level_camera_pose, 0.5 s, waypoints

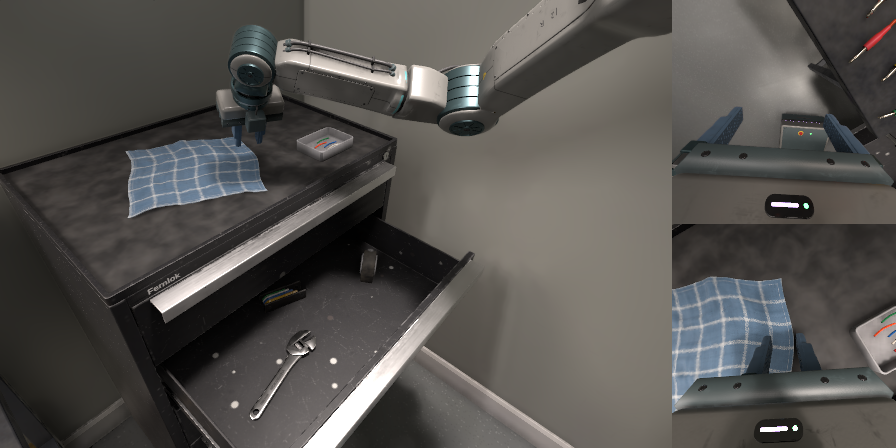R -161 353 726, -20 87 45, 91 0 41, 32. L -280 373 -147, 0 100 0, -7 0 100, 110. Camera 715, 3 61 79, 100 -5 0
R460588431480587545591500541032 L430593213500600500493500600110

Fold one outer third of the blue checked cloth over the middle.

R460598432481587546592500538032
